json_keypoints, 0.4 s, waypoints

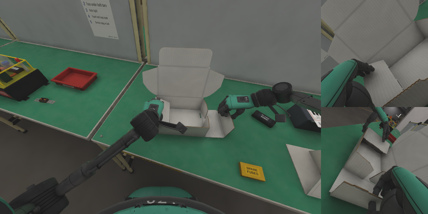R 445 -293 57, 5 19 -98, 23 95 19, 2, tips 16 26 108, 22 41 99, 6 44 71, -10 42 67, -21 39 57. L 429 7 81, 26 -1 -97, -95 16 -26, 96, tips 15 9 123, 21 -104 125, 4 -106 125, -13 -107 122, -28 -104 102. Base. Head 0 46. Camera 115 -2 529, 63 0 -77, 0 -100 0
{"right": {"points": [438.7, -315.2, 174.7, 442.4, -303.4, 54.8, 447.6, -282.5, 59.0], "thumb": [16.4, 25.5, 108.4], "index": [21.6, 41.3, 98.9], "middle": [6.2, 43.6, 70.9], "ring": [-9.9, 42.1, 66.6], "little": [-20.9, 39.2, 56.7]}, "left": {"points": [397.9, 8.9, 197.3, 373.4, 16.5, 66.6, 484.0, -2.0, 96.2], "thumb": [15.1, 8.8, 122.8], "index": [21.2, -104.1, 124.8], "middle": [3.6, -106.2, 125.3], "ring": [-13.0, -106.5, 121.6], "little": [-28.2, -104.0, 102.5]}, "base": [0.0, 0.0, 0.000], "head": [0.001, 0.799]}

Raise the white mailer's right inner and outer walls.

{"right": {"points": [440.1, -309.9, 173.8, 445.3, -296.7, 54.2, 450.0, -277.7, 58.2], "thumb": [18.2, 43.1, 98.3], "index": [22.7, 35.7, 95.1], "middle": [6.2, 43.7, 66.1], "ring": [-9.9, 42.6, 63.4], "little": [-20.6, 39.2, 53.8]}, "left": {"points": [403.5, 10.8, 183.2, 370.5, 17.9, 54.3, 482.6, -0.8, 76.7], "thumb": [15.4, 7.6, 123.3], "index": [21.2, -105.7, 124.6], "middle": [3.6, -102.6, 126.2], "ring": [-10.7, -85.1, 124.5], "little": [-27.6, -104.2, 102.0]}, "base": [0.0, 0.1, 0.000], "head": [0.003, 0.799]}
